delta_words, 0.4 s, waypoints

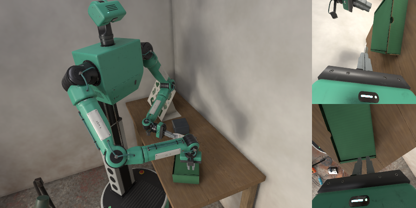R 118 895 811, 3 99 14, 98 -1 -17, 14. L 38 865 1058, 84 20 -51, -17 98 10, 0. Base. Camera 1016, -5 50 87, 100 9 0

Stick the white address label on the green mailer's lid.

R right 0 L right 18 down 14 near 151 tipaway 1 cw 7 tipleft 1 close 1 B500500500
